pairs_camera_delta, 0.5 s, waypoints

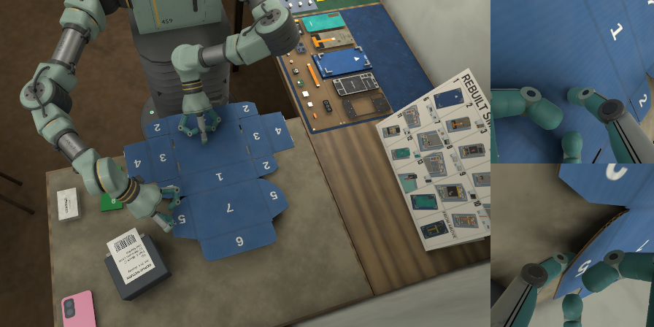R -191 151 900, 58 51 63, 81 -33 -48, 9, tips 0 0 147, 17 9 108, -16 10 109. L -128 -73 1020, 16 92 35, 25 31 -92, 11, tips 0 3 148, 16 -9 108, -16 -9 108. Base. Camera 1769, 7 -41 -91

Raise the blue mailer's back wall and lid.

R: position x=+3 y=-33 z=-82 rotation rx=+7.1 ry=-2.5 rz=-8.8 grip=+1 thumb thumb_x=+0 thumb_y=+3 thumb_z=-1 index index_x=+0 index_y=+0 index_z=+0 middle middle_x=+0 middle_y=+0 middle_z=+0 | L: position x=+0 y=+6 z=+9 rotation rx=+1.3 ry=+0.2 rz=+0.6 grip=+2 thumb thumb_x=+0 thumb_y=-9 thumb_z=-4 index index_x=+0 index_y=+0 index_z=+0 middle middle_x=+0 middle_y=+0 middle_z=+0 | base forward=+0 left=+0 turn_left=+0.0
